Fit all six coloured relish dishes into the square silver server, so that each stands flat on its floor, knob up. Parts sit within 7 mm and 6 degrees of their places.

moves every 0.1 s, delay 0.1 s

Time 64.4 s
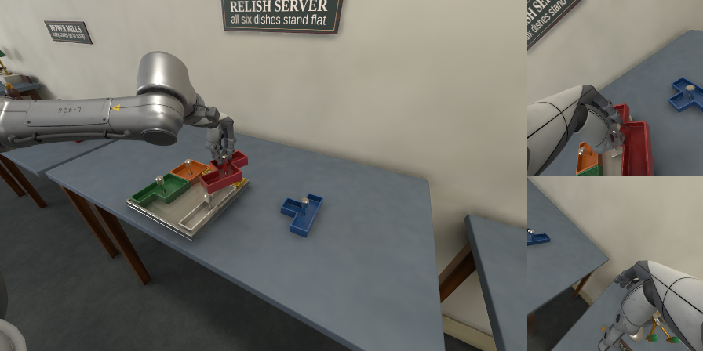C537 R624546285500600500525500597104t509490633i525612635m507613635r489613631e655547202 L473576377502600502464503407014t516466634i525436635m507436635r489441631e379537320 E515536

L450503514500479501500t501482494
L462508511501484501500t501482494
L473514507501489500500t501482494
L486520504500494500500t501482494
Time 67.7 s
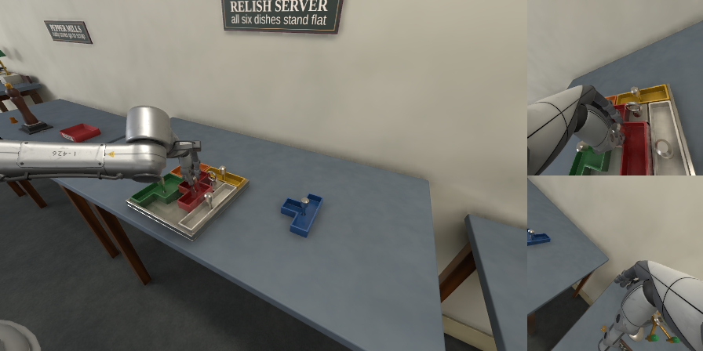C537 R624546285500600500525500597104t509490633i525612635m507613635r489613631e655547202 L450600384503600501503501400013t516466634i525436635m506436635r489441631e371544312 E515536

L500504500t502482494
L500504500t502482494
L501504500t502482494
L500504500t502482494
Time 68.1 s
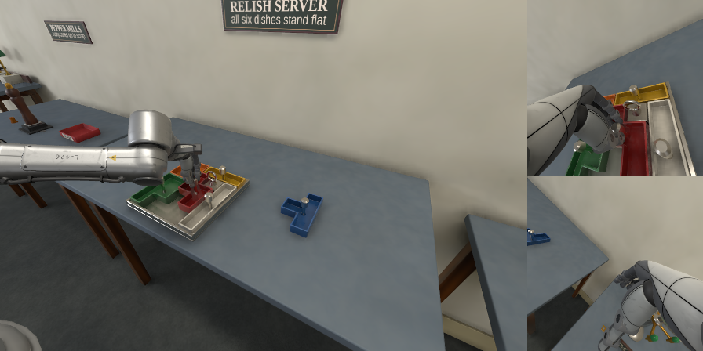C537 R624546285500600500525500597104t509490633i525612635m507613635r489613631e655547202 L450602384503600501503501400013t516466634i525436636m506436635r489441631e371545313 E515536

L500504500t501482494
L500504499t501482494
L500502499t501482494
Lt501482494
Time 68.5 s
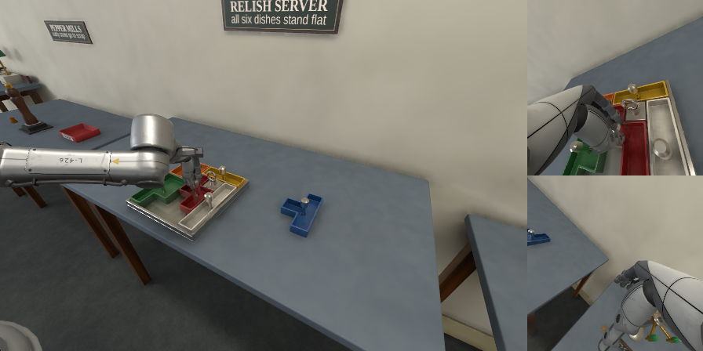C537 R624546285500600500525500597104t509490633i525612635m507613635r489613631e655547202 L450604384503600501503501400013t516466634i525436636m506436635r489441631e371546313 E515536

Lt501482494
Lt501482494
Lt501482494
L499499499t500491498i499506498m500503499
Lt500501500i500501500m500501500
Li500499500m500499500r500499500
L500498499
Lt500500499i500499500m500499500r500498500
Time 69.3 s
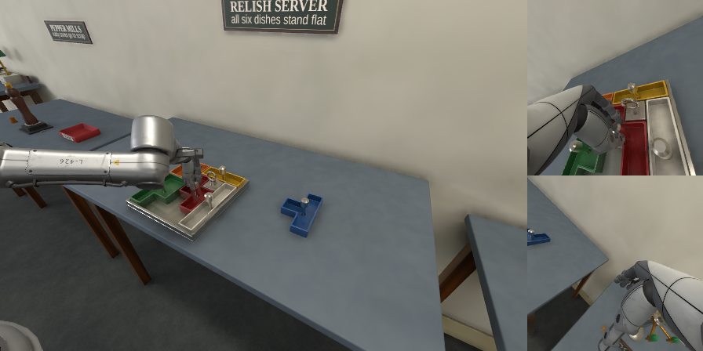C537 R624546285500600500525500597104t509490633i525612635m507613635r489613631e655547202 L450604384503600501503501400017t515468634i525435636m506435635r489441631e371546313 E515536

Li500499500m500499500r500498500
Lt499504500i500495500m500495500r500494500
Lt499508500i500490499m500490499r500491500
Lt498510501i500488500m500489500r500487500
L499498499t499506500i500492500r500490500
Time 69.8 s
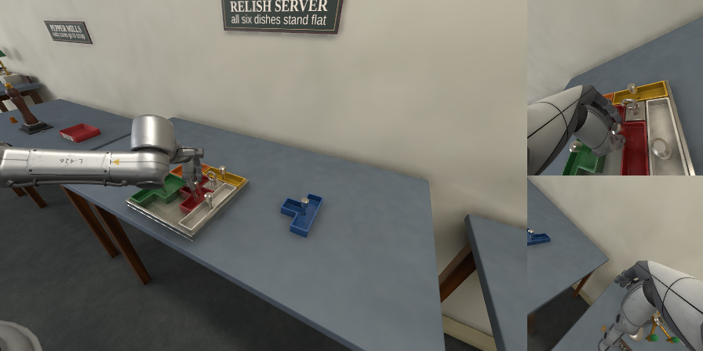C537 R624546285500600500525500597104t509490633i525612635m507613635r489613631e655547202 L450604384503600501503501400026t515472634i525429636m506429635r489435631e371546313 E515536

L499495499t500502500r500490500
L500486499
L502471498
L507462497500501500500
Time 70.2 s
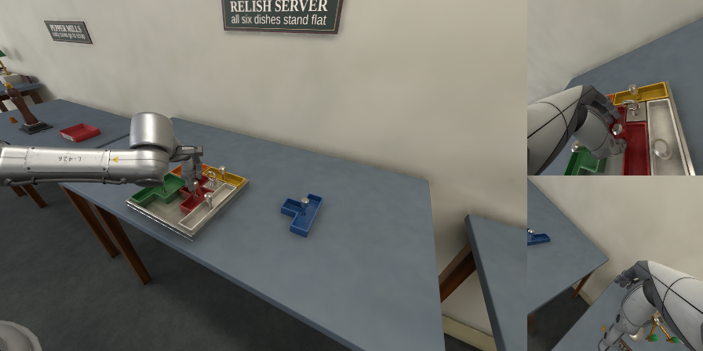C537 R624546285500600500525500597104t509490633i525612635m507613635r489613631e655547202 L450602384503600501503501400040t514478634i525422636m506422635r489421631e371545313 E515536

L517462495500503501500
L530471493500505501500e517492519
L544484490500508500500
L555494487499509500500
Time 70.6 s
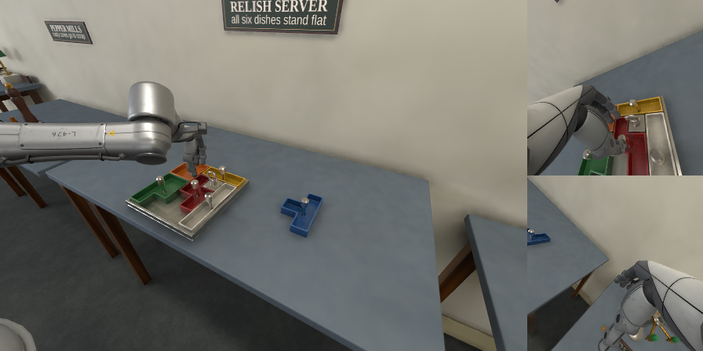C537 R624546285501600500525500597104t509490633i525612635m507613635r489613631e655547203 L457587383502600501499501400040t514477634i525421636m506421635r489420631e375540317 E515536

L560499485499510500500
L561499485500510500500
L561499485501511500500e544506534
L562501485500511500500
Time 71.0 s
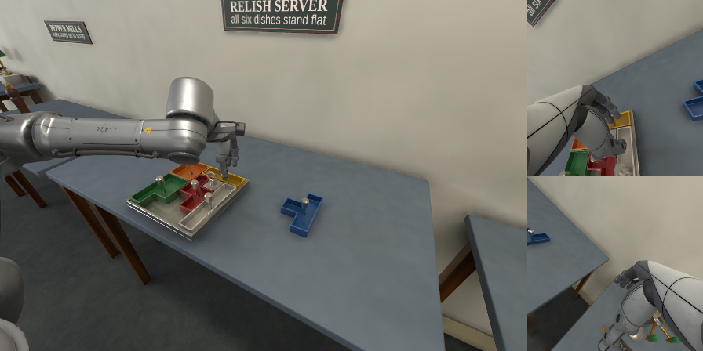C537 R624546285501600500525500597104t509490633i525612635m507613635r489613631e655547202 L478586378502600500487500401040t514477634i525421636m506421635r489420631e389544331 E515536

L562504485500510500500
L561509485500510500500
L560516486500510500500
L555520487500510500500e549514518
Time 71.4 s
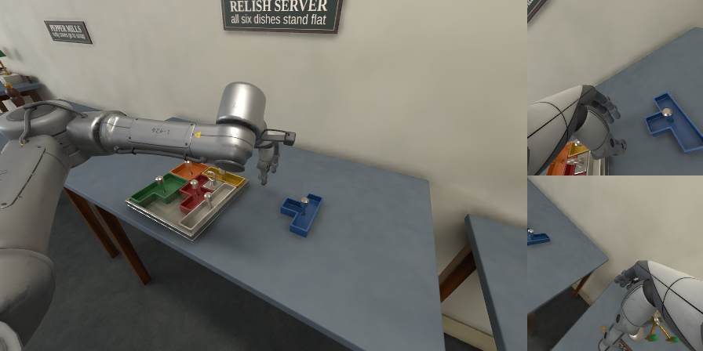C537 R624546285501600500525500597104t509490633i525612635m507613635r489613631e655546202 L508588372500600500470500405040t514477634i525421636m506421635r489420631e410547344 E515536

L546520488500508500500
L533516491501506499500
L518511495
L507504498500502499500
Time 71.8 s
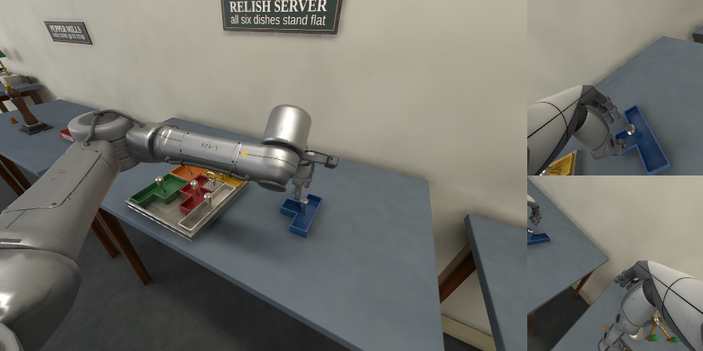C537 R623546285500600500525500597104t509490633i525612635m507613635r489613631e654547202 L528596367499600500459500409040t514477634i525421636m506421635r489420631e427553350 E515536

L501501499
hold
hold
L499499499
L499501499t500497500i500504500m500503500r500502500
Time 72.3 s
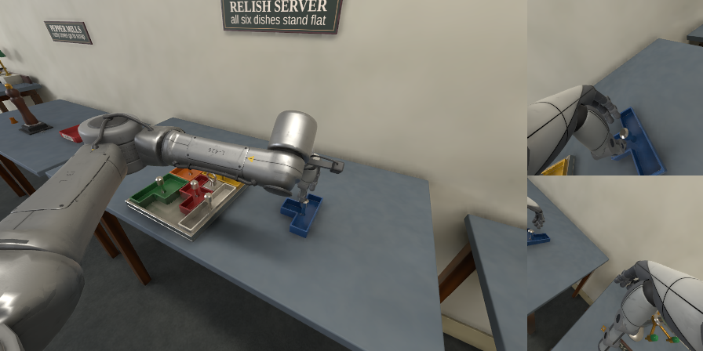C537 R623546285500600500525500597104t509490633i525612635m507613635r489613631e654547202 L530598367500600500458500409040t514477634i525421636m506421635r489420631e429554351 E515536

L498505499t501495500i500506500m500505500r500504500
L498510499i500506500m500505500r500504500
L498515499t501496501i500506500m500505500r500504500
L499517500i500506500m500505500r500504500
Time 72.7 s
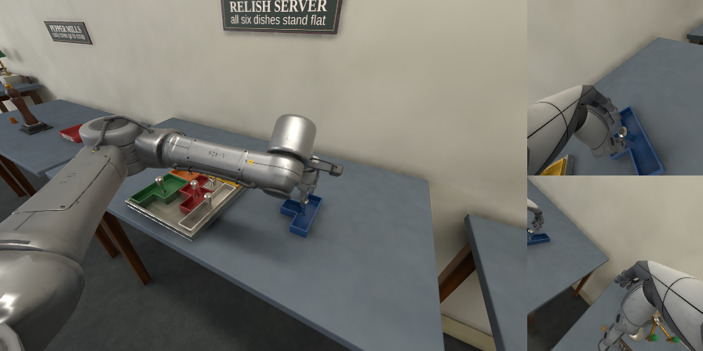C537 R623546285500600500525500597104t509490633i525612635m507613635r489613631e654547202 L530600366500600500458500409031t515473634i525427636m506426635r489424631e429556351 E515536

L499514500t501496500i500506500m500505500r500504500
L499509499t501494500i500507500m500505500r500504500
Li500507500m500505500r500504500
L499501499t501495500i500507500m500505500r500504500
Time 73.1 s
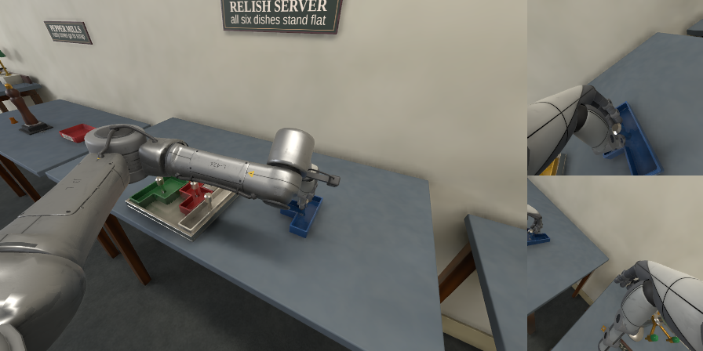C537 R623546285500600500525500597104t509490633i525612635m507613635r489613631e654547202 L530606367500600500458500409019t515469634i525434636m506432635r489429631e429560351 E515536

Lt500500499i500501499m500502500r500504500
Lt501489497i499506498m500502499r500506500
Lt502478493i498511495m500504497r500509500
Lt503469488i497517493m500507496
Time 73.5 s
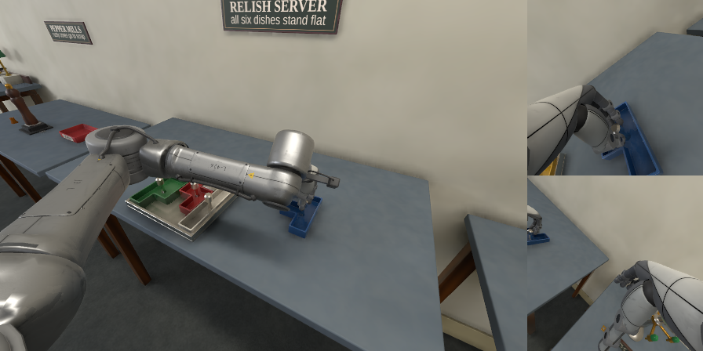C537 R623546285500600500525500597104t509490633i525612635m507613635r489613631e654547202 L530607367500600500458500409015t516468634i525438636m506435636r489434631e429560351 E515536

Lt503472489m500508496
Lt503473489m500509496
Lt503474490i496517493
Lt502474490
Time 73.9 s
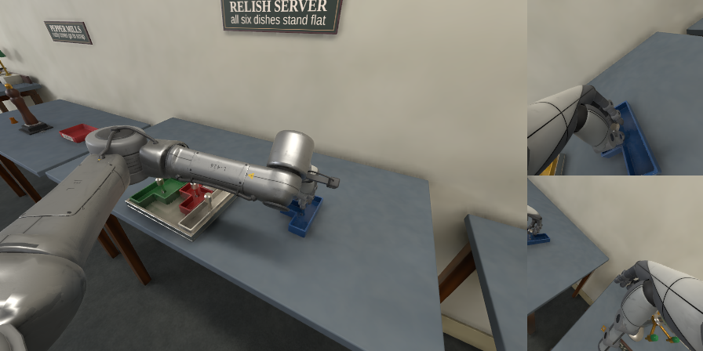C537 R623546285500600500525500597104t509490633i525612635m507613635r489613631e654547202 L530607367500600500458500409012t516464634i526438636m506434635r489442631e429560351 E515536

L499498499t502476491i496516494m500509497
L498495499t502477492i497515494m500508497
L496488499500501500500t502479492i497514494
L490476500500504500500t502479493
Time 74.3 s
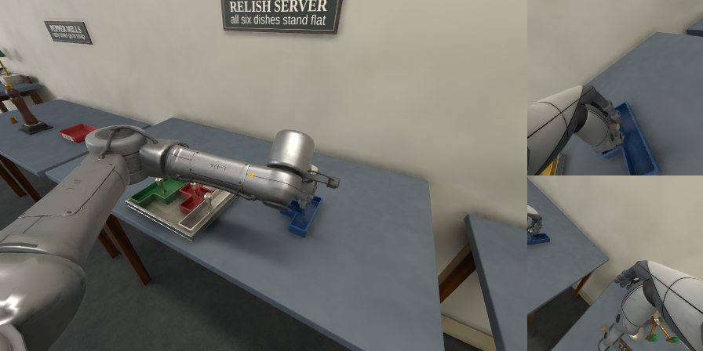C537 R623546285500600500525500597104t509490633i525612635m507613635r489613631e654547202 L530606366500600500458500409012t516464634i525438636m506434635r489442631e429560350 E515536

L481465500500508500500t502480493i497514495e476474495
L469457500501514500500t501480494i497514495m500508497
L458455499501519499500t501481494
L448459500500523499500t501481494i498513495m500507497
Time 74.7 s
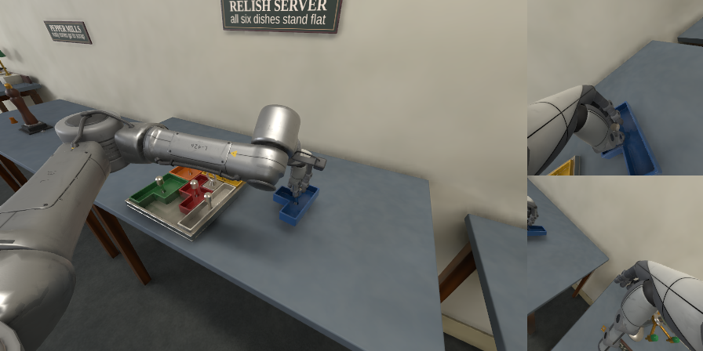C537 R623546285500600500525500597104t509490633i525612635m507613635r489613631e654547202 L523593367500600501447500415013t516465634i525438636m506434635r489442631e419550348 E515536

L443468500500525500500t501480493i498513495
L442481501500526500500t501480493
L442492500500527500500t501481493
L441497501499527500500t501481494
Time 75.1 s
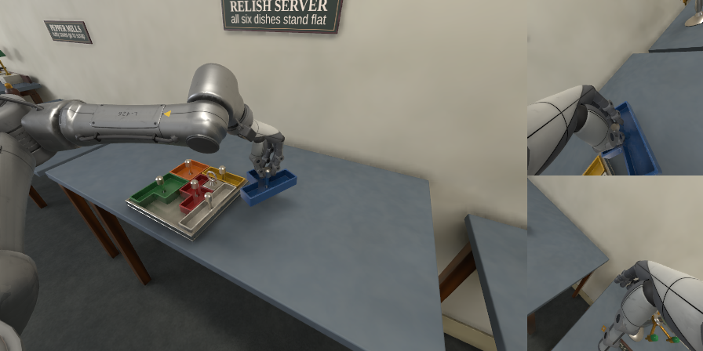C537 R624546285500600500525500597104t509490633i525612635m507613635r489613631e655547202 L501581367501600501422501438012t516465634i526438636m507434635r489442631e393541334 E515536

L441499501499526500500t501481494e462486461
L442499501499526500500t501481494e469489465
L442499501500526499500t501481494
L442499501499527499500t501481493
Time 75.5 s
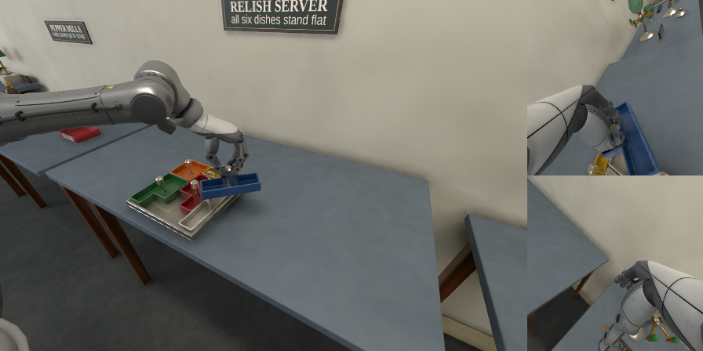C537 R624546285500600500525500597104t509490633i525612635m507613635r489613631e655547202 L477580367501600501404501472013t516465634i526438636m507434635r489442631e376537317 E515536

L442499501499527500500t501481493
L442499500499527500500t501481494
L444501500499526500500t501481494
L449504500499524501500t501481494
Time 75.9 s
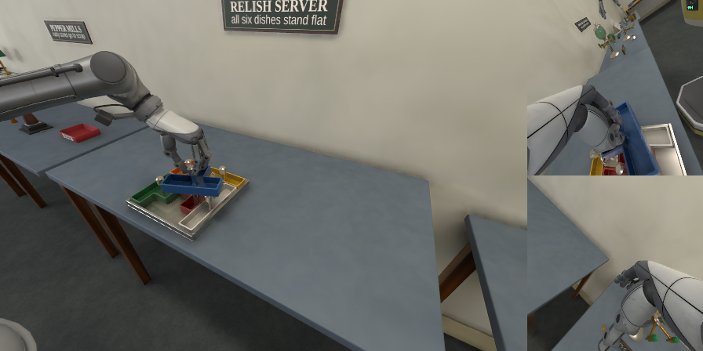C537 R624546285500600500525500597104t509490633i525612635m507613635r489613631e655547202 L454580367503600501401503510013t516465634i526438636m507434635r489442631e370536308 E515536

L457511500499520501500t501481494
L468521500499515501500t501481494e500506502
L479529500499510501500t501481494
L490531500t501481494
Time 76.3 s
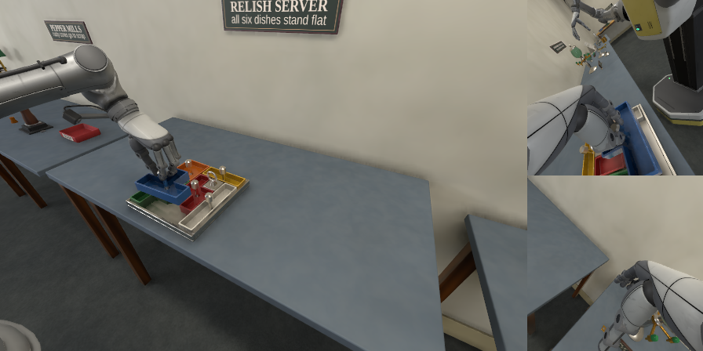C537 R624546285500600500525500597104t509490633i525612635m507613635r489613631e655547202 L437583368504600500407504536013t516465634i526438636m507434635r489442631e368538307 E515536

L496527499t501481494
L499517499t501481494
L500507498t501481494
L500501498t501481494
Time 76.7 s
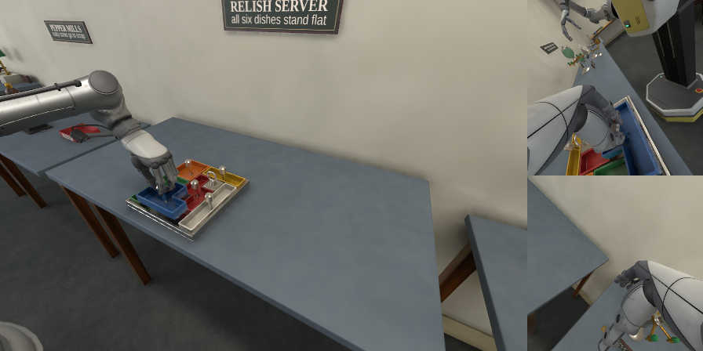C537 R624546285500600500525500597104t509490633i525612635m507613635r489613631e655547202 L433596368503600499409503542013t516465634i526438636m507434635r489442631e368541307 E515536

Lt501481494
Lt501481494
Lt501481494
L500500500501500500500t501481494
L501501500t501481494
L501503499501500501500t501481494
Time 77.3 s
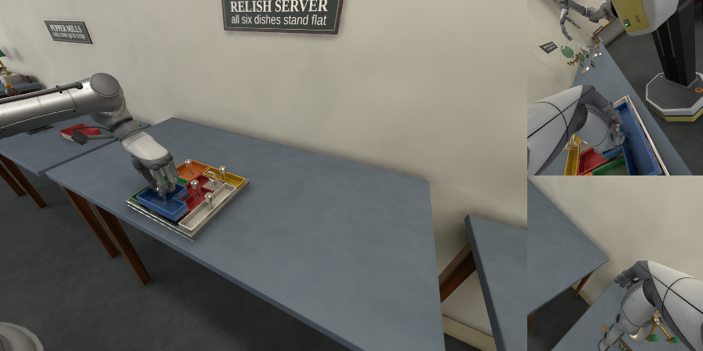C537 R624546285500600500525500597104t509490633i525612635m507613635r489613631e655547202 L433597368503600499409503542013t516465634i526438636m507434635r489442631e368542307 E515536

L500503499t501481494
L500503499t501481494
L500503499t501481494
L500504499t501481494
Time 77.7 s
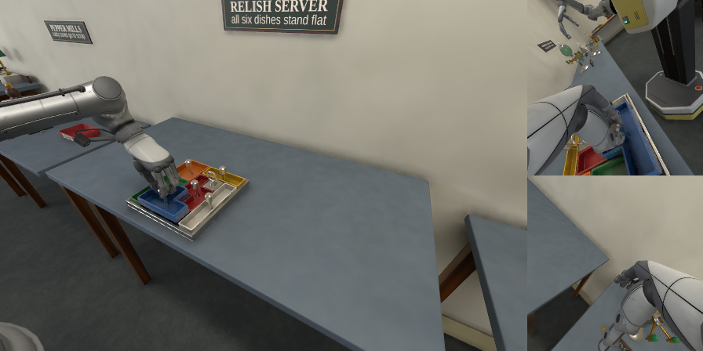C537 R624546285500600500525500597104t509490633i525612635m507613635r489613631e655547202 L433598368502600500409502542013t516465634i526438636m507434635r489442631e368542307 E515536

L500504499t501481494
L500503499t501481494
L500503499t501481494m500508497
L500504499t501481494
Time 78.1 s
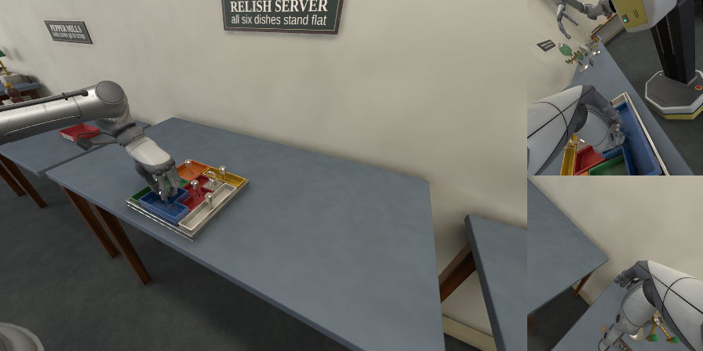C537 R624546285500600500525500597104t509490633i525612635m507613635r489613631e655547202 L433600368502600500409502542013t516465634i526438636m507434635r489442631e368543308 E515536

L499504499t501481494
L499504499t501481493i497512495
L500504499t501481493
L500504499t501481493
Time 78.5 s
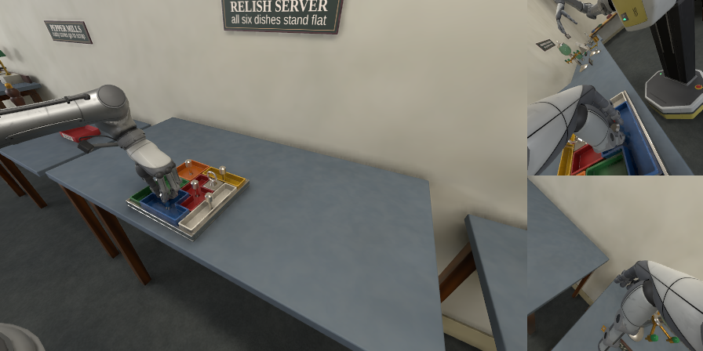C537 R624546285500600500525500597104t509490633i525612635m507613635r489613631e655547202 L433602368502600500409502542013t516465634i526438636m507434636r489442631e368544308 E515536

L500503499t501481494
L500502499t501481494
L500501498t501481494
Lt501481494
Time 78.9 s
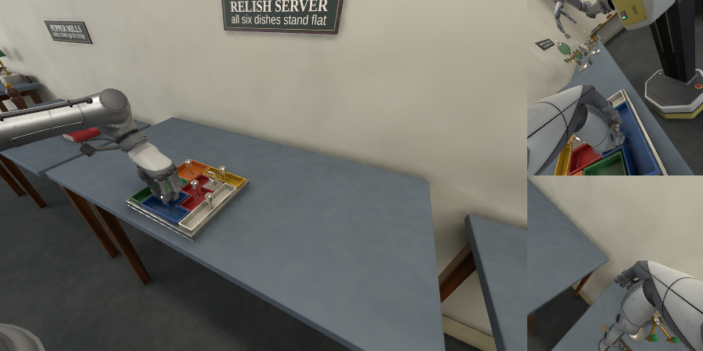C537 R624546285500600500525500597104t509490633i525612635m507613635r489613631e655547202 L433604368502600500409502542013t516465634i525438636m507435635r489442631e368544308 E515536

Lt501481494
Lt501481494
Lt500488497i499507498m500505498
Lt500498500i500501500m500501500
Lt500501500i500499500m500499500r500499500
hold
L500499500i499499500m500499500r500498500
Lt500501500m500499500r500498500
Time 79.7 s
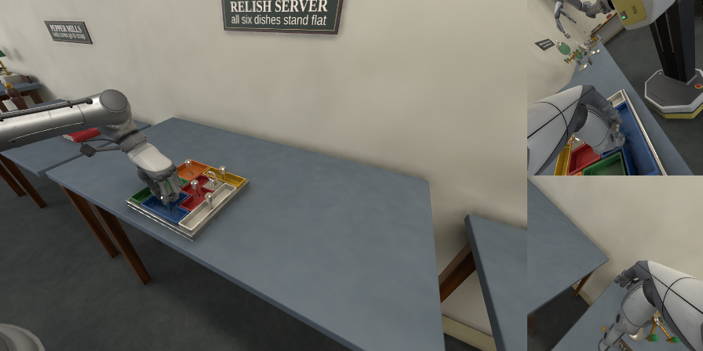C537 R624546285500600500525500597104t509490633i525612635m507613635r489613631e655547202 L433605368502600500409502542017t516468634i525436636m507433636r489441631e368544308 E515536

Lt499504500i500496500m500496500r500496500
Lt499507499i500488499m500493499r500491500
Lt499509499i500486499m500491499r500489500
L499498499t500499500i500498500m500501500r500493500
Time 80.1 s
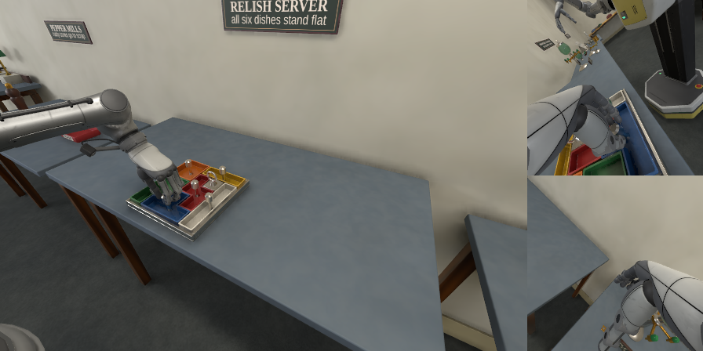C537 R624546285500600500525500597104t509490633i525612635m507613635r489613631e655547202 L433604368502600500409502542025t515471634i525431636m507429636r489436631e368544308 E515536

L499495499t500500501i500501500m500500501r500494500
L499486498t500502500i500499500m500497500r500493500
L499473498t499508500i500492500m500492500r500491500
L495461496t498510500i500490500m500490500r500490500
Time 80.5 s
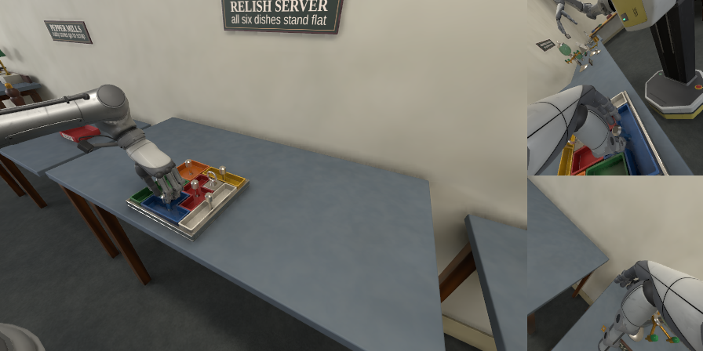C537 R624546285500600500525500597104t509490633i525612635m507613635r489613631e655547202 L433601368502600500409502542035t514475634i525425635m507424635r489424631e368543308 E515536

L487453491t499509500i500491500m500491500r500491500e497480489
L479454487t499504500
L471462483500500501500
L468475481
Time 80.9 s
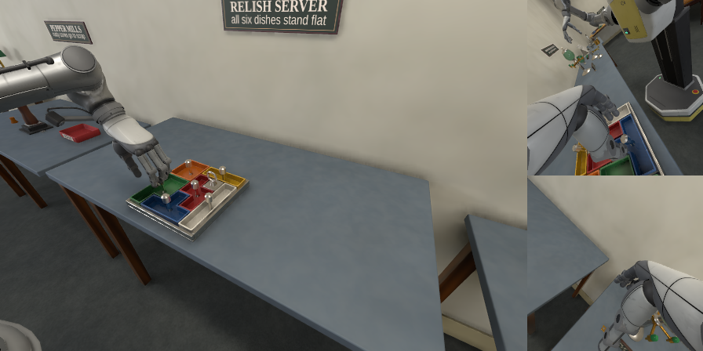C537 R624546285500600500525500597104t509490633i525612635m507613635r489613631e655547202 L427583364502600500409501542054t513485634i525415636m507414636r489414631e366536303 E515536

L470487482
L477496486
L486499492500500501500
L494500496
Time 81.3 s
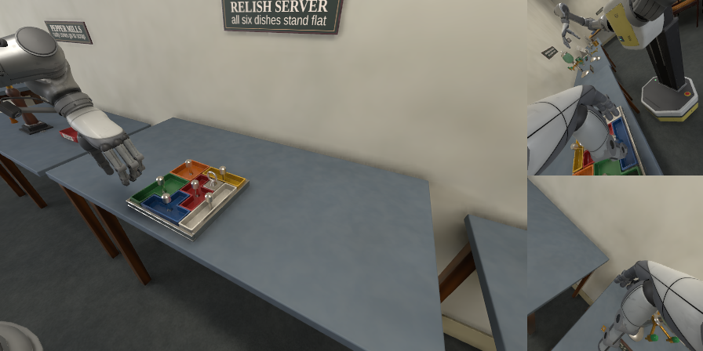C537 R624546285500600500525500597104t509490633i525612635m507613635r489613631e655547203 L416578358501600500409501541054t513484634i525414635m507413636r489414631e363530293 E515536

L498499498
hold
hold
hold
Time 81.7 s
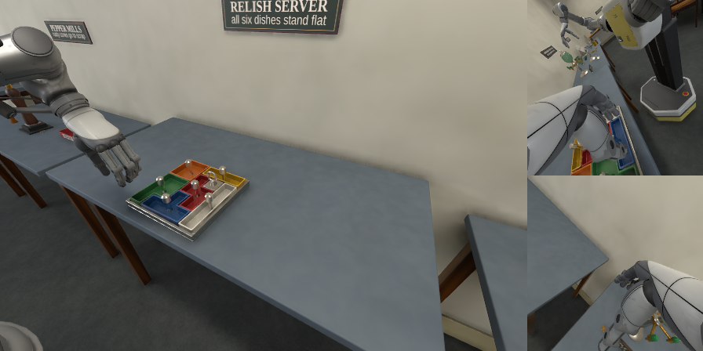C537 R624546285500600500525500597104t509490633i525612635m507613635r489613631e655547202 L415578357500600500409500541054t513484634i525414635m507413636r489414631e363529291 E515536

hold
hold
hold
hold
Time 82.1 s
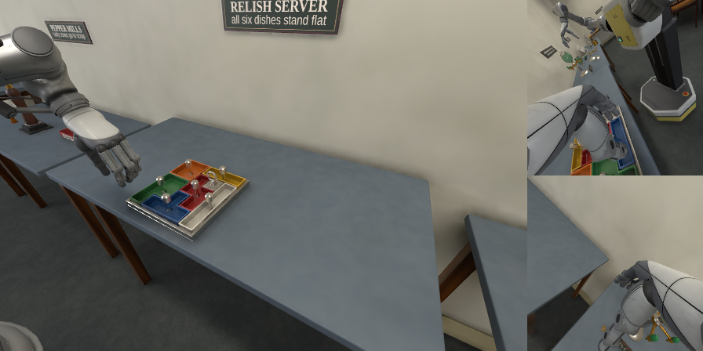C537 R624546285500600500525500597104t509490633i525612635m507613635r489613631e655547202 L415578357500600500409500541054t513484634i525414635m507413636r489414631e363529291 E515536

done
